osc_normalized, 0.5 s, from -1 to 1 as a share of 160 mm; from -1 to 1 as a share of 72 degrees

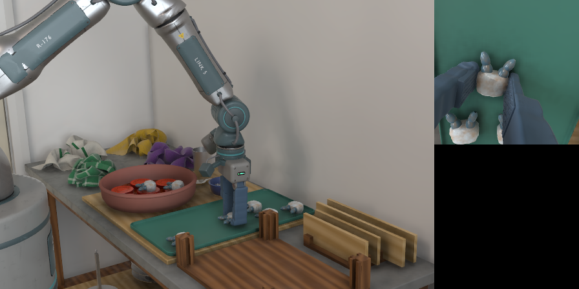R 585 -7 30, 0 6 -100, -2 100 6, 35. Base. Camera 49 -1374 622, 33 90 -28, 93 -36 -4

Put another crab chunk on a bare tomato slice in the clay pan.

[-0.094, 0.138, 0.386, 0.000, 0.000, 0.000, 0.24, 0.000, 0.000, 0.000]
